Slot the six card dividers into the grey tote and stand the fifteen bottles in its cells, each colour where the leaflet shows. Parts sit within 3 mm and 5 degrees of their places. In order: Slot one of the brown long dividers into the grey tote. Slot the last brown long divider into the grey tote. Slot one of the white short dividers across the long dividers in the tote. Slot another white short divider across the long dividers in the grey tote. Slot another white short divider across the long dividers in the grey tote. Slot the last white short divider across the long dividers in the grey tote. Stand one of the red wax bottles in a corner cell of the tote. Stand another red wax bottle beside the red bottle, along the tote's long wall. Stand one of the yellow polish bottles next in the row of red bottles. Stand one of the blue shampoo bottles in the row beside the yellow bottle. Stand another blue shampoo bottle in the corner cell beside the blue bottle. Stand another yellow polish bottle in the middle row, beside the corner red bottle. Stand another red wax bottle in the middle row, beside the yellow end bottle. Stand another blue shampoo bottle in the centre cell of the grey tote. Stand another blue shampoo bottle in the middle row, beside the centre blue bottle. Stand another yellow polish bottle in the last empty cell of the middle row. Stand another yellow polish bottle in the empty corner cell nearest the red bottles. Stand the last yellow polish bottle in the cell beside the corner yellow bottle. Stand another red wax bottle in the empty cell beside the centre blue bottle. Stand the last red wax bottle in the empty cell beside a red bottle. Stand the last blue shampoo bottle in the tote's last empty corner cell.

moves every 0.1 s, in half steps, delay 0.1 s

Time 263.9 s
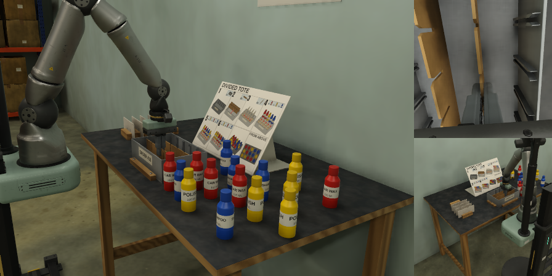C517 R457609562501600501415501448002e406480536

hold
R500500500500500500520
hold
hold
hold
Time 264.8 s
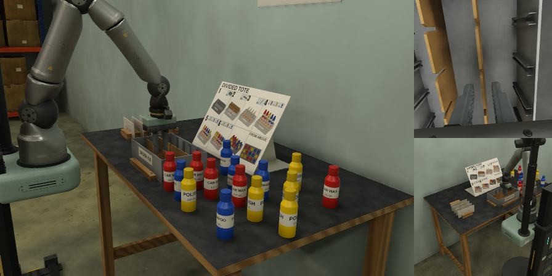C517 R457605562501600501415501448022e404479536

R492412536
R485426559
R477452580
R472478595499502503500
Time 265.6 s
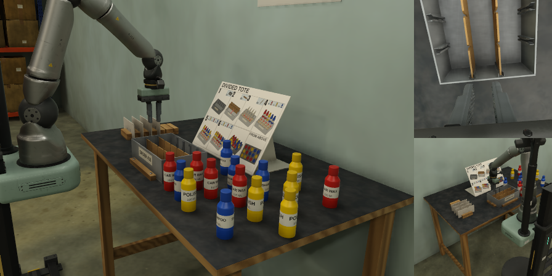C517 R445586598500600500414500449022e393475546

R455502599
R451504599
R450504597501502502500
R447502597
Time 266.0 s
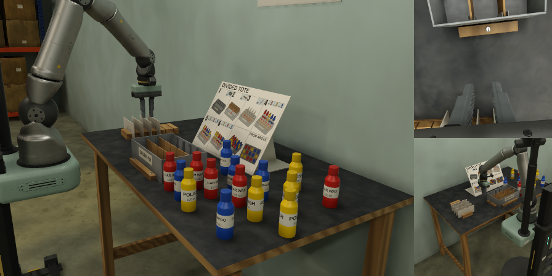C517 R436587617500600500414500450022e396477552

R443502594502502499500
R440504594502502499500
R439504592500502500500
R438506590
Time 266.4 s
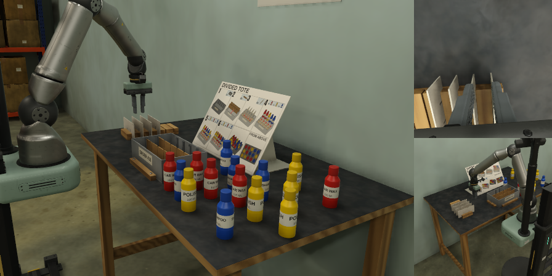C517 R423588638500600500413500451022e399481563

R439514583
R446528569
R461536550500502500500
R478534525
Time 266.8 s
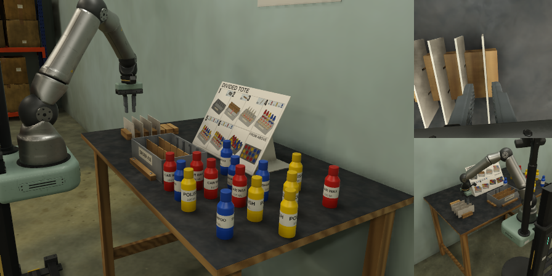C517 R410593656500600499412500452022e401488579

R493526507
R500514500
hold
hold
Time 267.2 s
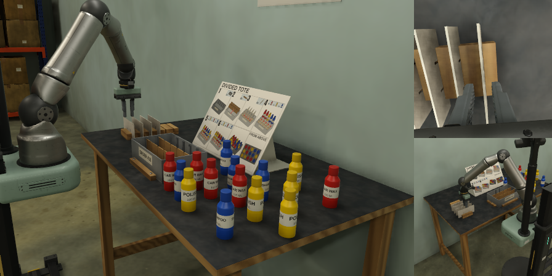C517 R409597657500600499412500452022e401490581

R499516498503500501500
R497536499
R500546500
R500548500
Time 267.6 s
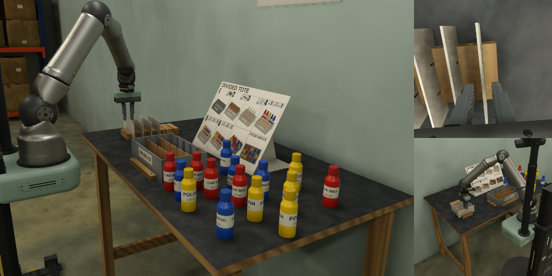C517 R409602657500600501412500452022e402491582

R499534498
R500520500
hold
R500502500
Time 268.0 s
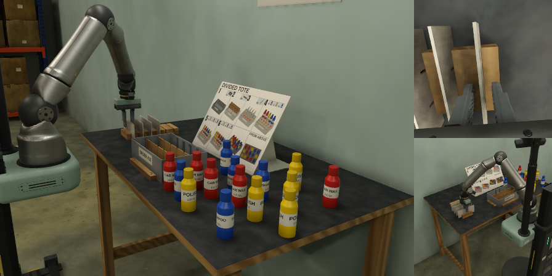C517 R409609657500600500412500452022e404494586

R500500500500500500478
hold
hold
hold
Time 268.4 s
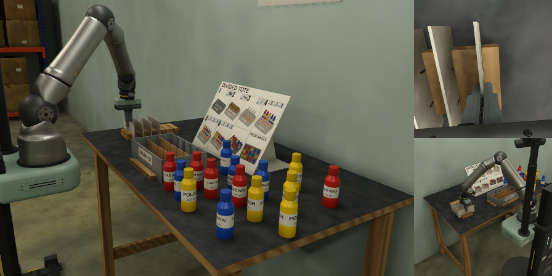C517 R409609657500600501412500452002e404494586

R500496500
R500478500
R501456497
R510438482500502500500
R519432467500504500500e492464446
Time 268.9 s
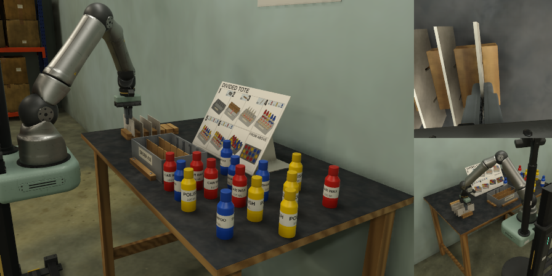C517 R409604657500600501412500452002e403492583

R533436444500512500500
R543450426500522500500
R545462420501528502500
R546472419501534502500
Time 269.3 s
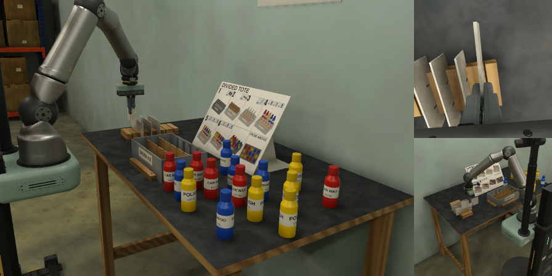C517 R417589643500600502407501464002e398481566

R547478421500536500500
R546482419500536500500
R546486419500536500500
R547488421502536499500
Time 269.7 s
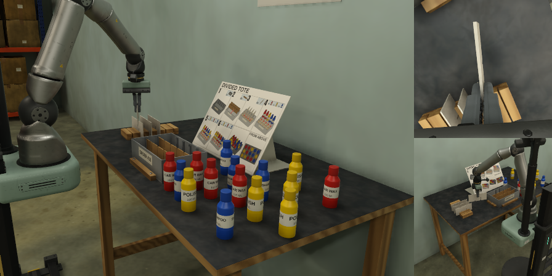C517 R426585627500600502401500487002e393477557

R547488421502536499500
R547490421500536500500
R547490421500536500500
R546490419500536500500
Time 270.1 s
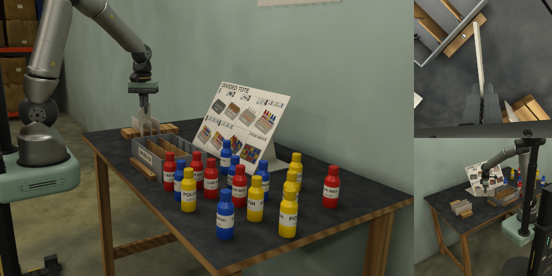C517 R437582609501600503401501515002e387474550

R546488419499536498500
R547490421500536500500
R546490422502536499500
R547490421502536499500
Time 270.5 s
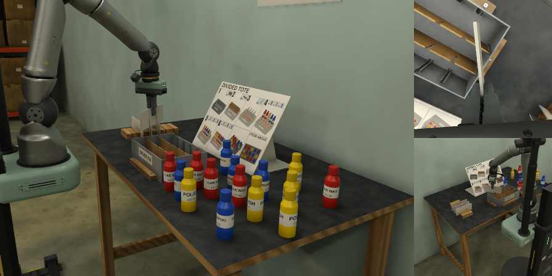C517 R447580592502600503409501542002e384472545

R546490419500536500500
R547492421500536500500
R547494421500536500500
R546498419502534499500
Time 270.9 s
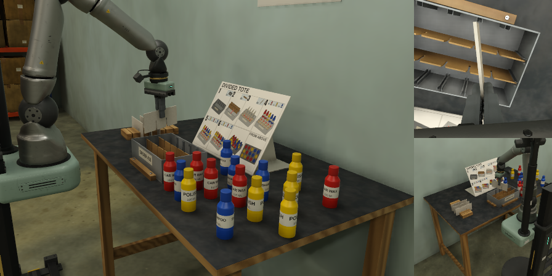C517 R459577572503600504427500568002e385472541

R548504418501532497500
R547512417499528498500
R541524430500520500500
R531534448500512500500
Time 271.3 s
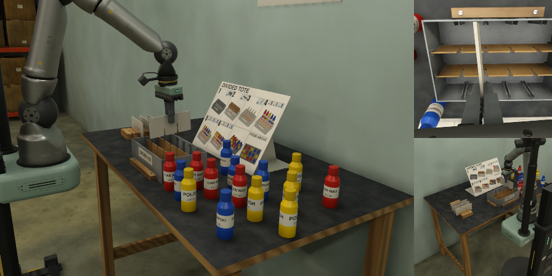C517 R468578555505600503443500582002e389473539

R518534472
R506530491
R500518500
hold
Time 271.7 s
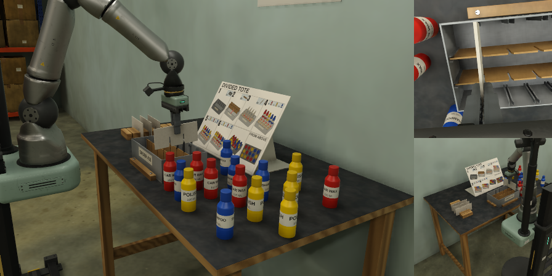C517 R473586548505600503448500585002e397476538

hold
R500510500
R502522499
R499522498
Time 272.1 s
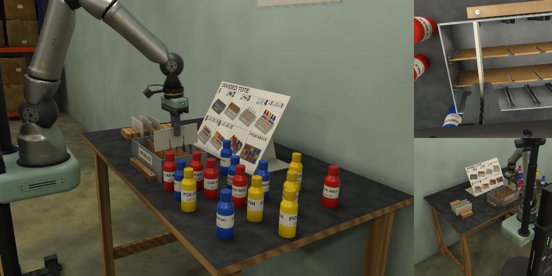C517 R473588548505600503447500585002e398476538

R496516498
R499512498
R500512500
R501516502498500504500
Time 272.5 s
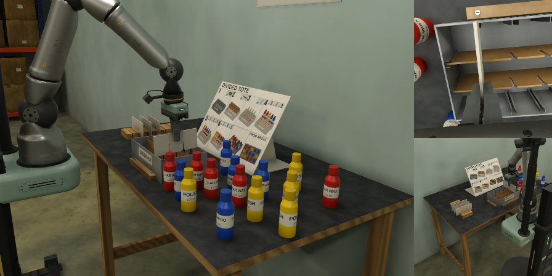C517 R473592548505600503447500585002e400477538

R501524502497500507500
R503532501497500507500
R503538501496500505500
R501546502
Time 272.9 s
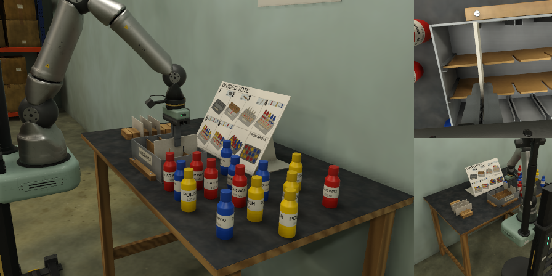C517 R473596548501600501448500585002e404479538

R501550502
R500542500
R500532500
R500522500e515510493
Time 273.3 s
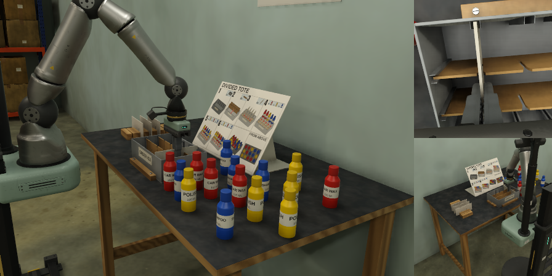C517 R473607548500600500448500585002e412483539

R500514500
hold
hold
R500500500
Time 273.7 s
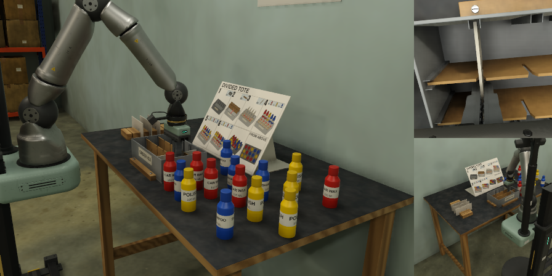C517 R473610548500600500448500585002e413484538

hold
hold
hold
R500500500500500500520
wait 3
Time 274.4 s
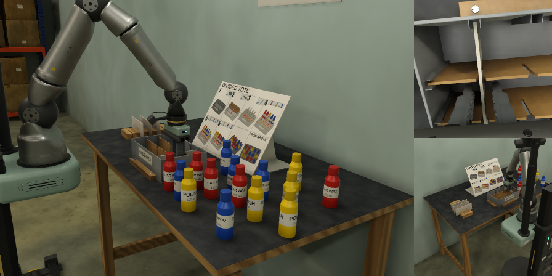C517 R473610548500600500448500585022e413484538

R500492500
R498472501
R498446504
R494420513
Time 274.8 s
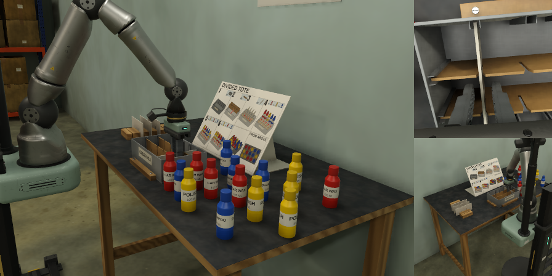C517 R473603549501600500448500585022e409481538

R487410529500496500500
R476420548501488502500
R467444565501482502500
R463470577498474501500
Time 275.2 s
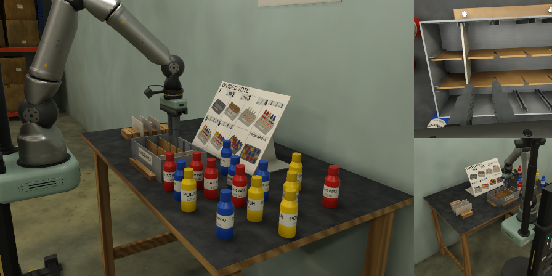C517 R469587557500600501443500582022e399477539

R459490585498468501500
R458502587500466500500
R460502586502464499500
R459502585501462502500
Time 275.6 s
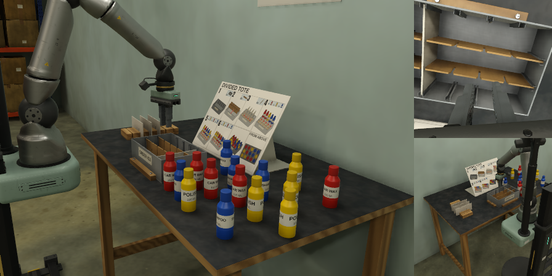C517 R459585578501600500422500563022e392475544

R459504585501462502500
R460504586500464500500
R459502585500464500500
R459504585500462500500
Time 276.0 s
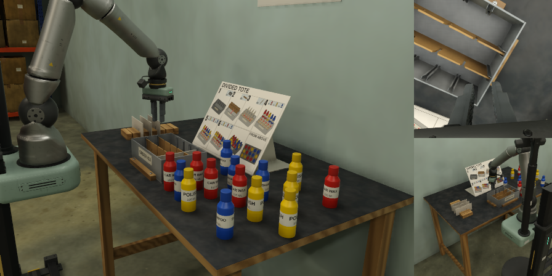C517 R451586594500600500409500541022e393475548

R460504584500464500500
R459502585501464502500
R459502585501462502500
R460502584502464499500
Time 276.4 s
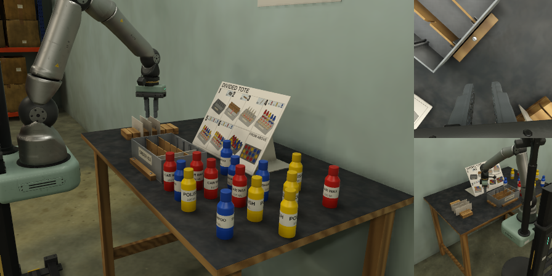C517 R441586613500600500401500513022e395477554

R460504584502464499500
R459504585500464500500
R460504586500464500500
R459502585500462500500
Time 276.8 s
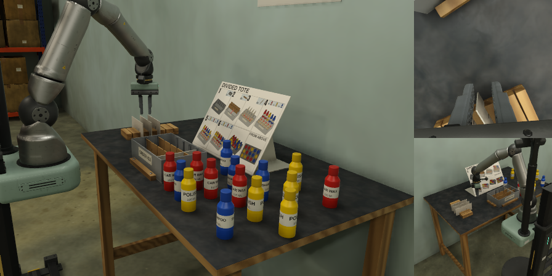C517 R431587635500600500402500481022e400481564

R459504585501464502500
R458508587501468502500
R458514587502472499500e522536555
R462526575502480499500e519538554
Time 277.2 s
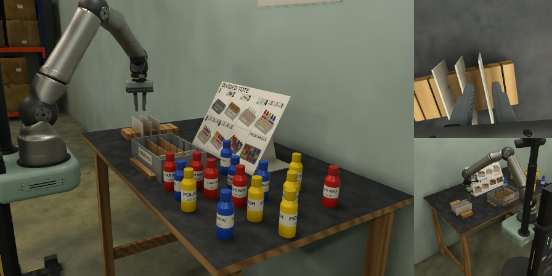C517 R423588652500600500409499459022e403486573

R474536554500488500500
R486536527
R496526509
R501512502
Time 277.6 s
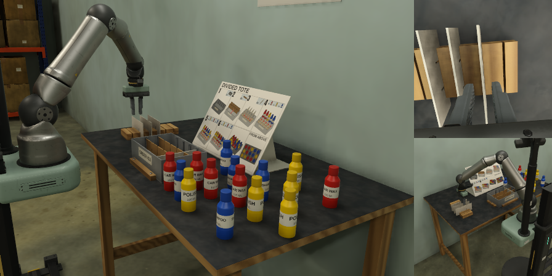C517 R418596661500600499412500452022e406493583

hold
hold
hold
R497518499
R497538499503500501500
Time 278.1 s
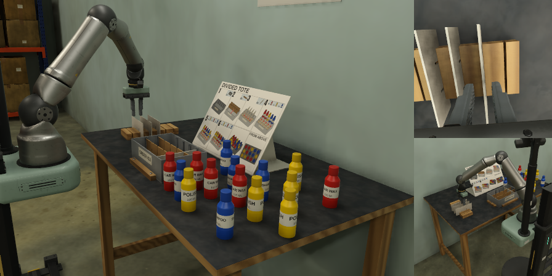C517 R418597662500600500412500452022e406494584

R498548501
R500548500
R500536500
R500520500
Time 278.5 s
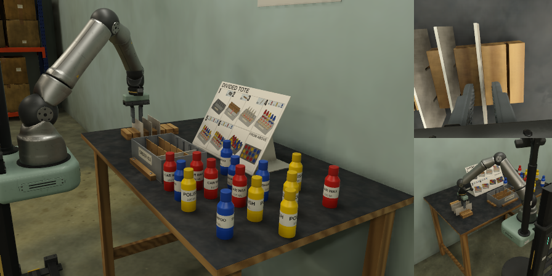C517 R417606662500600501412500452022e408497587

R500506500
R500502500
R500500500500500500478
hold
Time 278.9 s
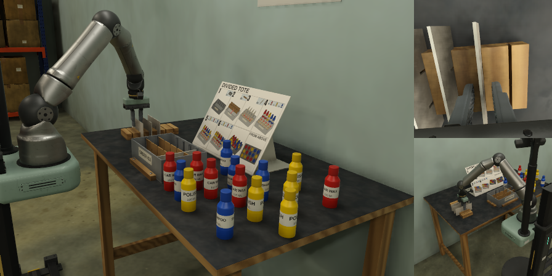C517 R417609662500600501412500452022e409498588

hold
hold
R500496500
R500480500
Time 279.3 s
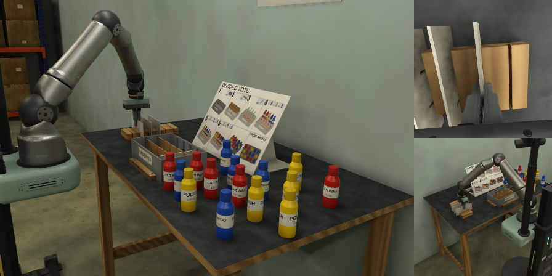C517 R417609662500600501412500452002e409498588

R502458496
R508440483500502500500
R515432467500506500500
R526438444500514500500
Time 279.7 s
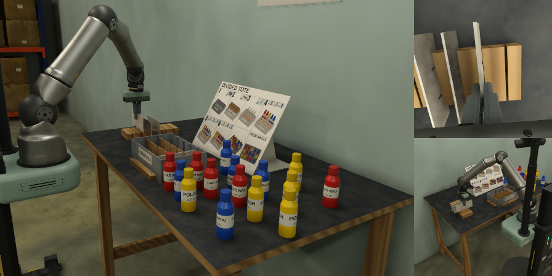C517 R419596658500600501411500454002e406492580

R533448428500522500500
R535462424500528500500
R536474426500534500500
R536480426500536500500
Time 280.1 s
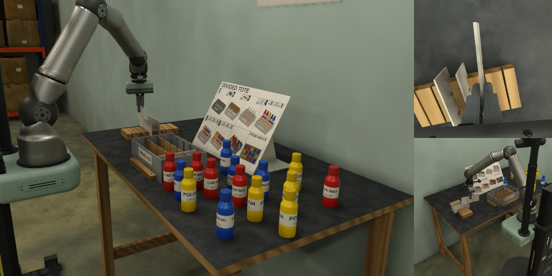C517 R427587642500600502403501474002e401483567

R534482427500536500500
R534486427500536500500
R534488427500534500500
R534490427502534499500
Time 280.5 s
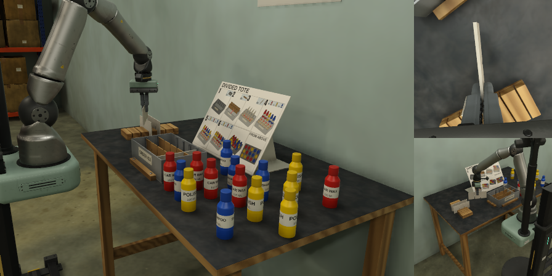C517 R434584627501600502400501498002e396479560

R534490427502536499500
R534490427500536500500
R534492427500536500500
R533492425500536500500
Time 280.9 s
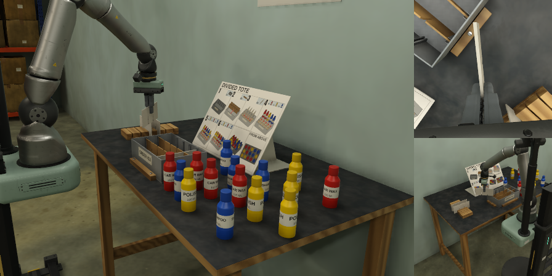C517 R442582611502600503403501526002e391475552

R536490426500534500500
R536490426502534499500
R534492427502536499500
R533492425500536500500
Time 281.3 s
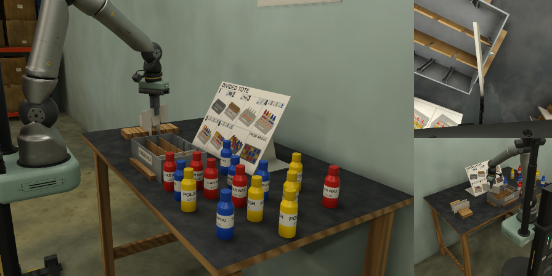C517 R449580594503600504414501551002e387473547

R534492427500534500500
R534496427502534499500
R536498426502536499500
R537502423500534500500
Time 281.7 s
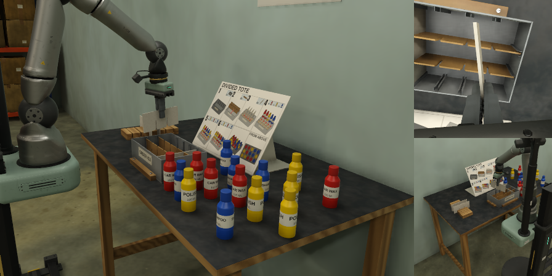C517 R458579575504600504434500575002e385473543

R537508420500528500500
R532520431500520500500
R526528446500514500500
R513530471
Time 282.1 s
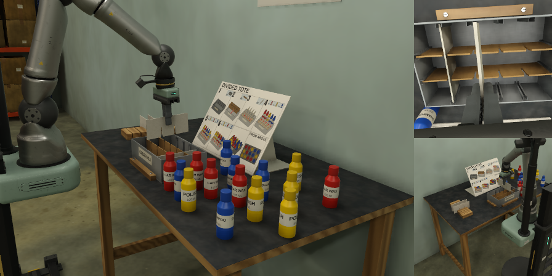C517 R465583560505600503447500585002e390474540

R504528491
R500516500
hold
hold
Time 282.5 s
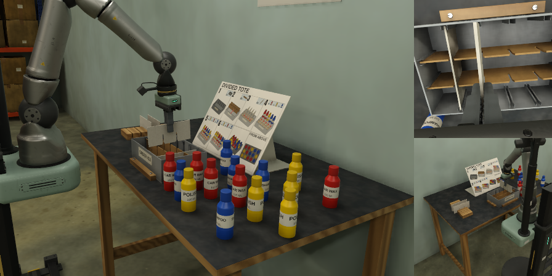C517 R466586559505600503448500585002e392474540

R500500500
R500502500
R503512501
R503522501
R500522500
R496514498
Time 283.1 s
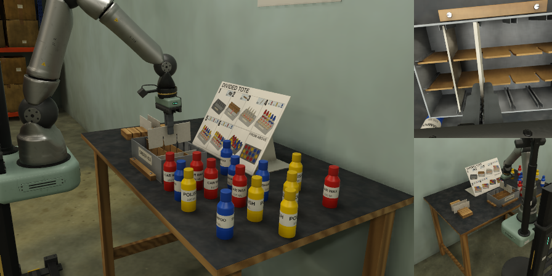C517 R466590559505600503448500585002e394475541

R498510497
R502512499
R501518502499500503500
R501524502496500505500
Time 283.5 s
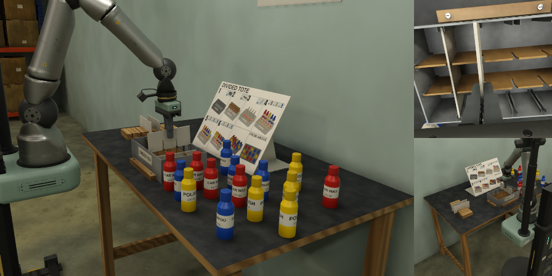C517 R466592559505600503448500585002e396476541

R504532502496500505500
R504540502497500507500
R503546501e539516499
R500548500
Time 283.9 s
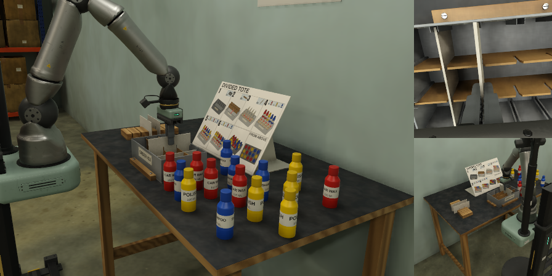C517 R467600559500600500448500585002e405479542

R497542499
R500532500
R500520500
R500512500
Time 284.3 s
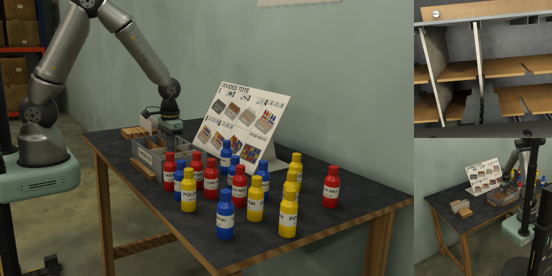C517 R466608559500600500448500585002e409482542

R500506500
hold
hold
R500500500500500500500
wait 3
R500500500500500500520
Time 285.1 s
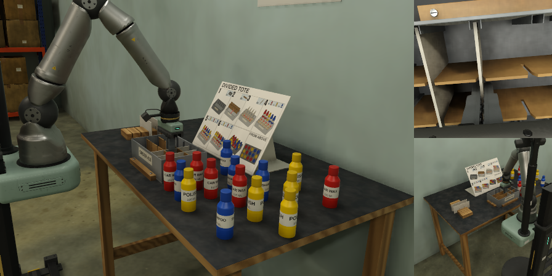C517 R467610559501600501448500585002e410482542

hold
hold
hold
R500492500
